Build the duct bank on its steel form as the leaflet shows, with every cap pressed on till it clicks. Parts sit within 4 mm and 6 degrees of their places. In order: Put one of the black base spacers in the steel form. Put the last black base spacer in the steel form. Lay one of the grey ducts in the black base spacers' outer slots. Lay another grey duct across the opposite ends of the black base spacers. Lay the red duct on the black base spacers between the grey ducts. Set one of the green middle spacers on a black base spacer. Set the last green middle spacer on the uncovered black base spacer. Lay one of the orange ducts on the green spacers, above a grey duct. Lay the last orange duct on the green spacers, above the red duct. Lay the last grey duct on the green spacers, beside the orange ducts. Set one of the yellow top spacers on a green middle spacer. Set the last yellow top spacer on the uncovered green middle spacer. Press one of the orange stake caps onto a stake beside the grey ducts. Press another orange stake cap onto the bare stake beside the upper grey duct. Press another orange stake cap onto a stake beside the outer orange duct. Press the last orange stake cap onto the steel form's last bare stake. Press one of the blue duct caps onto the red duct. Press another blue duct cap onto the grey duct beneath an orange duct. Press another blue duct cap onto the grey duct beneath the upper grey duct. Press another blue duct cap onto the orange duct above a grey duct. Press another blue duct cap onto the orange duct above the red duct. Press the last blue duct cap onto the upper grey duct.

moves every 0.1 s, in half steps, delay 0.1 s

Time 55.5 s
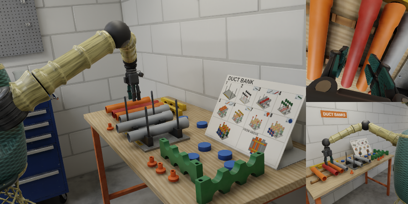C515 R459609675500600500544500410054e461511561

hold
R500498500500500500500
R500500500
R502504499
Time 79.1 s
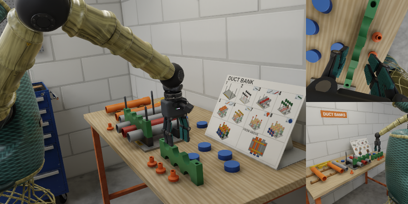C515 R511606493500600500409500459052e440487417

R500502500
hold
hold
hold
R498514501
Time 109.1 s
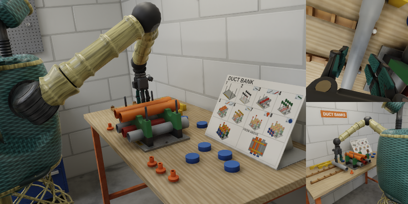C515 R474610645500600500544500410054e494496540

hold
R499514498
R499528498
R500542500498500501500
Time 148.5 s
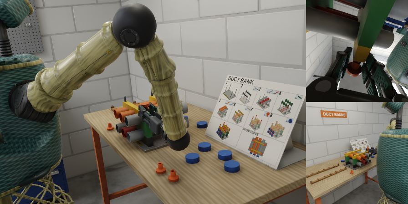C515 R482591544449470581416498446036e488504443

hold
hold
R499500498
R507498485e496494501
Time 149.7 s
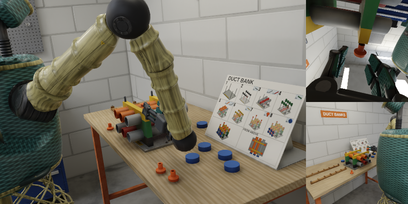C515 R492584534458470586417476450055e481489449

R523450473469512559500e457414555
R519456468474512560500e459424552
R513462464477512563503e460434550
R507472459480512564500e463444546
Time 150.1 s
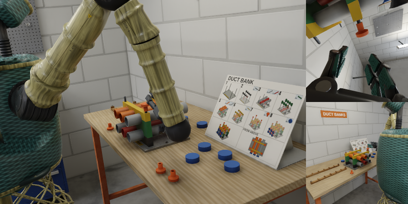C515 R496574528478476595434432468055e472472461

R503478453484514565500e467452545
R496486451488516563500e473462539
R493494449490516563500e480470534
R490502446493518566500e488478532
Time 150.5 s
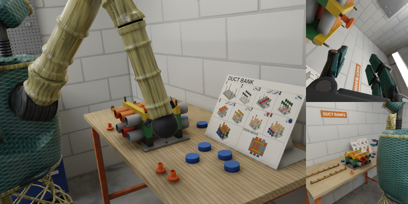C515 R497569517500483599471406483058e465462470

R486510446497518565500e496488527
R485516444499520564500e501494521
R484520442503522564500e507500514
R481526439507522563500e515510507
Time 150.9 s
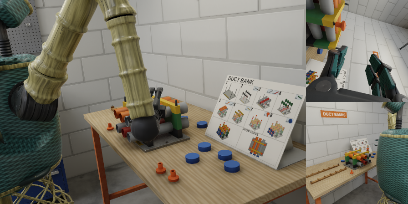C515 R494571505521491597517402487058e465461475

R482534436509522563500e523518500
R484542434511524562500e530528490
R486552433514526561500e537538479
R488564432518528559500e545550466
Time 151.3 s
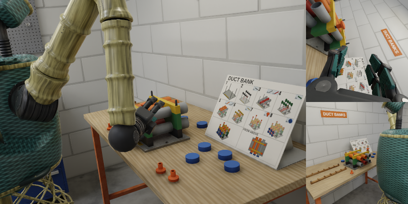C515 R491579490541499591556422473058e471466473

R492574433520530559500
R500584439521530556500
R506590443525530555500
R512592447526532550500e539574440
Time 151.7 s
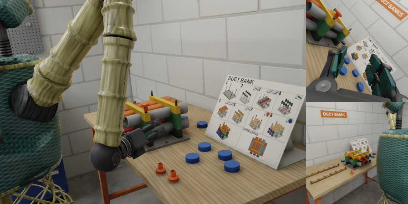C515 R490595476560507580574457448058e480480461

R516588454526530546500e530568445
R516574465523526537500e519556451
R514558474518522528500
R509540484511516520500
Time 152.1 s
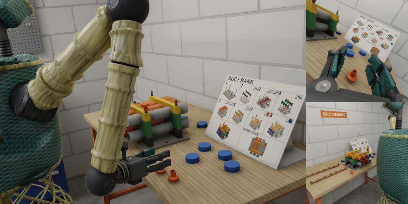C515 R494613467572513568569492428058e485493450

R506522492506510511500
R501508497502504506500
hold
R500498500
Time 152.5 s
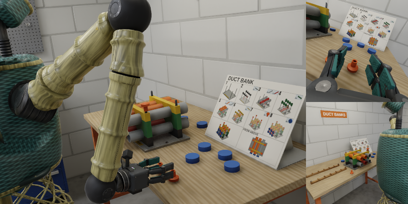C515 R495618465575516564565501424058e485495448

hold
hold
hold
R505508509
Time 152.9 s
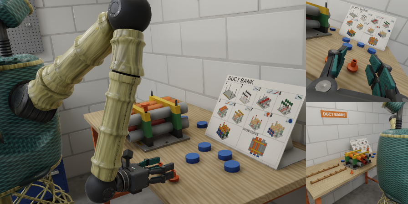C515 R495618465575516564565501424058e485495448

R513518514
R519528519
R522534522
R519530519
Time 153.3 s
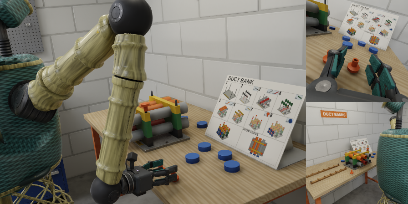C515 R499623469575515564565501424058e486499445

R515520514
R513512513
R510508509
R504504505
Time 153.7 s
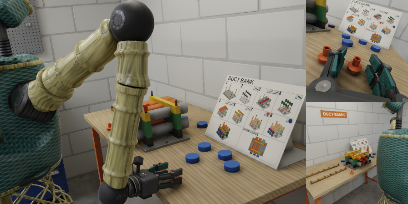C515 R502627471575516564565501424058e486501443

hold
hold
R499500503500500500469
hold
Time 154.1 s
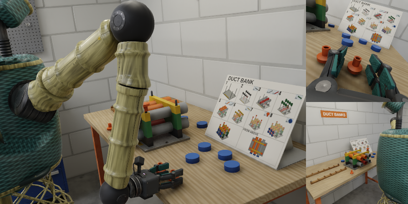C515 R502627471575516564565501424058e486501443

hold
hold
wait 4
R500482500
R500466500
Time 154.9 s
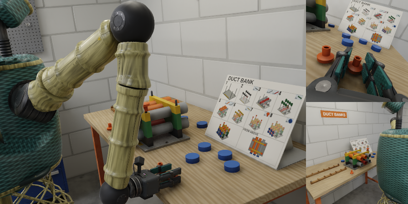C515 R502627471575516564565501424036e486502443

R499462504497496497500
R500466513495492491500
R503462527490482478500
R506456542484472465500e502478531
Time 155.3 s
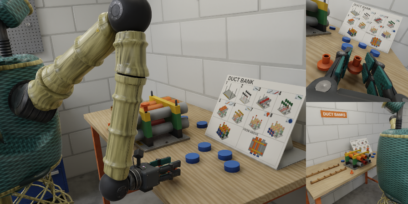C515 R502619473573514567568495427036e485494450

R511450556481466456500
R511448564478464448500
R509446564481464443500
R511448564484466442500
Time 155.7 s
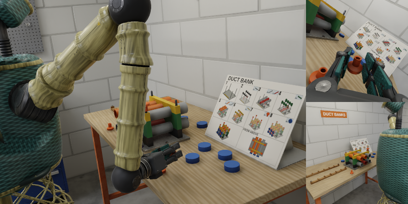C515 R505609485556503583576460450036e484488457

R514454565486470439500
R514456565487472437500e493482517
R513454563489474436500e493482517
R511456564491476436500e491484510
